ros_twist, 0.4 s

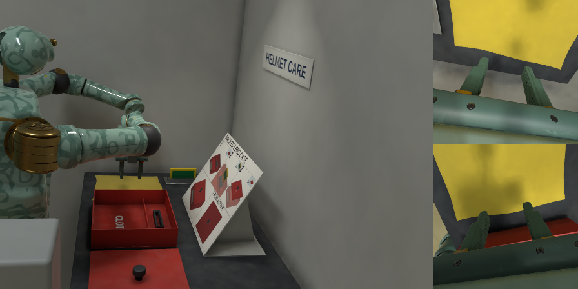R 501 121 94, 9 21 -97, 90 -43 -1, 52. L 599 306 99, 3 3 -100, -90 44 -1, 52. Base. Camera -252 -1304 704, 60 75 -28, 80 -60 9

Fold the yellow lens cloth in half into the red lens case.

right_twist: {linear: {x: -0.002, y: 0.000, z: -0.021}, angular: {x: 0.00, y: 0.00, z: 0.00}}
right_gripper: {position: 0.052}
left_twist: {linear: {x: 0.000, y: 0.000, z: -0.022}, angular: {x: 0.00, y: 0.00, z: 0.00}}
left_gripper: {position: 0.052}
cmd_vel: {linear: {x: 0.000, y: 0.000}, angular: {z: 0.000}}
